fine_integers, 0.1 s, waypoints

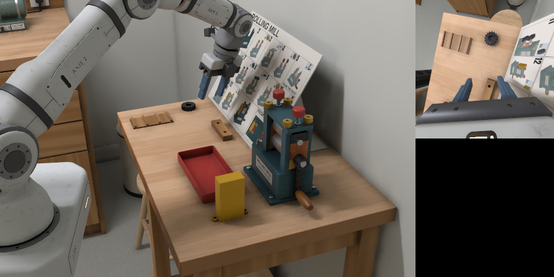R 467 525 949, -30 11 -95, 78 59 -18, 57. Base. Camera 396 -794 1551, 4 87 -49, 100 -6 -3
46750,52505,94885,-12838,-25067,502,5746,0,0,0

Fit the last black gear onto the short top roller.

41503,61548,92400,-9508,-22550,-3360,6046,67,3,1
